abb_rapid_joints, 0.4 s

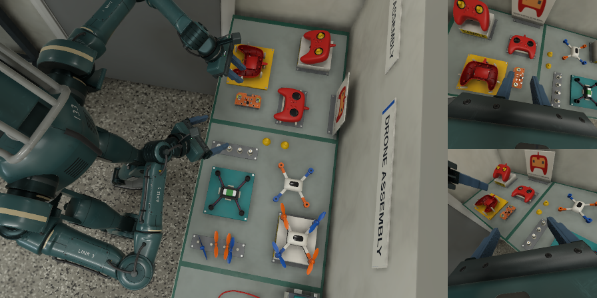R joints 79 15 -80 112 38 -65 -124, 466 128 181, 59 59 -56, 71 -71 1, 98. L joints 88 74 -77 117 -111 73 45, 511 330 192, 62 -1 -78, -1 -100 0, 35. Torso joints 320. Base. Camera 576 -263 1253, -6 31 -95, 98 18 -1
T_ROB_R: MoveAbsJ [79.5,14.9,-79.7,111.7,38.4,-65.3,-124.0], vmax, fine, tool0;
T_ROB_R: g_MoveTo 98.5;
T_ROB_L: MoveAbsJ [88.5,73.7,-76.5,117.2,-111.4,72.8,44.8], vmax, fine, tool0;
T_ROB_L: g_MoveTo 35.0;
Set_torso [320.0];
Set_base [0.0,0.0,0.0];

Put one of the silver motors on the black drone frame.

T_ROB_R: MoveAbsJ [74.4,13.4,-85.9,106.3,38.2,-62.8,-125.3], vmax, fine, tool0;
T_ROB_R: g_MoveTo 40.5;
Set_base [0.0,0.2,0.0];
